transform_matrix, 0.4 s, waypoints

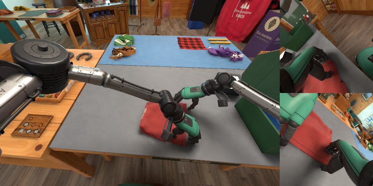R 514 -174 16, 1 5 -100, 17 98 5, 46, tips 15 16 124, 21 77 125, 4 77 125, -13 78 122, -28 80 109. L 345 -146 16, 0 2 -100, 17 98 2, 47, tips 14 -16 124, 21 -77 125, 4 -78 125, -12 -78 122, -28 -80 109. Base. Head 6 40. Camera 133 9 506, 68 7 -73, 10 -100 -1
right matrix: -0.985 0.172 0.007 0.514 0.173 0.984 0.051 -0.174 0.002 0.052 -0.999 0.016; gripper: 0.046; thumb: 0.015 0.016 0.124; index: 0.021 0.077 0.125; middle: 0.004 0.077 0.125; ring: -0.013 0.078 0.122; little: -0.028 0.080 0.109
left matrix: -0.985 0.172 0.003 0.345 0.172 0.985 0.016 -0.146 -0.001 0.016 -1.000 0.016; gripper: 0.047; thumb: 0.014 -0.016 0.124; index: 0.021 -0.077 0.125; middle: 0.004 -0.078 0.125; ring: -0.012 -0.078 0.122; little: -0.028 -0.080 0.109
base: 0.000 0.000 0.000
head: 0.097 0.701

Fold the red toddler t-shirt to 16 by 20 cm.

right matrix: -0.985 0.172 0.006 0.515 0.172 0.984 0.053 -0.172 0.003 0.053 -0.999 0.015; gripper: 0.034; thumb: 0.015 0.022 0.124; index: 0.021 0.071 0.125; middle: 0.004 0.071 0.125; ring: -0.013 0.072 0.122; little: -0.028 0.074 0.109
left matrix: -0.985 0.173 0.001 0.346 0.173 0.985 0.015 -0.143 0.002 0.015 -1.000 0.014; gripper: 0.037; thumb: 0.015 -0.021 0.124; index: 0.021 -0.073 0.125; middle: 0.004 -0.072 0.125; ring: -0.012 -0.072 0.122; little: -0.028 -0.074 0.109
